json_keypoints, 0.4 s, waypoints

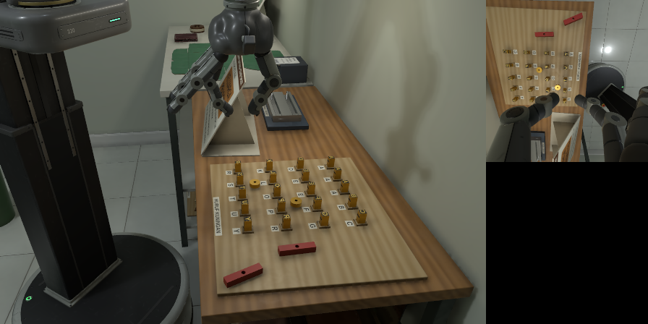R 551 14 1074, 0 0 -100, -83 -57 0, 28, tips 0 -26 176, 30 124 157, 0 24 178, -30 124 157. Base. Camera 892 -588 1372, -41 74 -53, 87 49 0
{"arm": {"points": [551.1, 14.0, 1193.6, 570.3, 27.2, 1073.6, 531.1, 0.3, 1073.7], "thumb": [0.0, -26.4, 175.8], "index": [30.3, 124.4, 157.2], "middle": [0.0, 24.5, 178.1], "ring": [-30.3, 124.4, 157.2]}, "base": [0.0, 0.0, 0.000]}

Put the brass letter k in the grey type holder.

{"arm": {"points": [549.5, 11.3, 1194.3, 569.4, 25.2, 1074.4, 529.6, -2.1, 1074.3], "thumb": [0.0, -26.8, 176.0], "index": [30.3, 124.9, 157.2], "middle": [0.0, 24.8, 178.2], "ring": [-30.3, 124.9, 157.2]}, "base": [25.4, 0.5, 0.041]}
